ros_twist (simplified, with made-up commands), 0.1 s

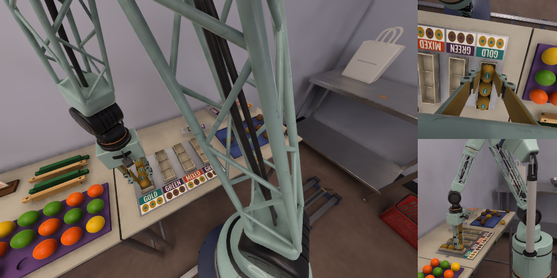R 458 272 933, 0 0 -100, 1 100 0, 41. Base. Head -30 46. Camera 50 170 1493, 60 -35 -72, -50 -87 0

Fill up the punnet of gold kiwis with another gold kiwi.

twist: {linear: {x: -0.003, y: -0.004, z: -0.055}, angular: {x: 0.00, y: 0.00, z: 0.00}}
gripper: {position: 0.038}
cmd_vel: {linear: {x: 0.000, y: 0.000}, angular: {z: 0.00}}
head: {pan: 0.00, tilt: 0.00}
